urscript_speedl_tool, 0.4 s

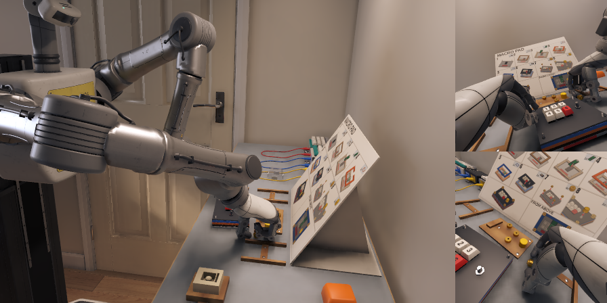R 85 477 812, -2 97 26, 100 0 8, 14, tips 16 29 122, 18 72 124, 7 47 80, -11 44 71. L 36 435 978, 43 79 -44, -88 48 -1, 5, tips 17 -41 134, 26 -62 135, 7 -63 136, -11 -44 71. Base. Camera 481, 1 30 95, 100 -2 0

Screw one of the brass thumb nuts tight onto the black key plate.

speedl(in_tool([0.000, 0.000, 0.000, 0.00, 0.00, 0.00]), a=5) # right
rq_move(242) # right
set_thumb([0.004, 0.018, 0.000]) # right
set_index([0.004, -0.015, -0.001]) # right
set_middle([0.000, 0.000, 0.000]) # right
set_ring([0.000, 0.000, 0.000]) # right
speedl(in_tool([0.000, 0.000, 0.000, 0.00, 0.00, 0.00]), a=5) # left
rq_move(162) # left
set_thumb([0.000, 0.000, 0.000]) # left
set_index([0.000, 0.000, 0.000]) # left
set_middle([0.000, 0.000, 0.000]) # left
set_ring([0.000, 0.000, 0.000]) # left
set_base([0.000, 0.000, 0.000])
